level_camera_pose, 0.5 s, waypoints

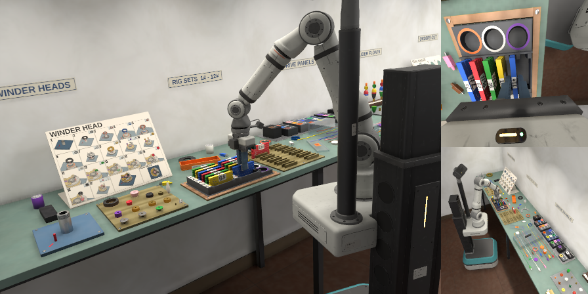R 47 458 1265, -1 100 0, 57 0 -82, 14. Base. Camera 509, -2 28 96, 100 8 0
R512614566499600500557500418014 B500500500

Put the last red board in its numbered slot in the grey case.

R513607570
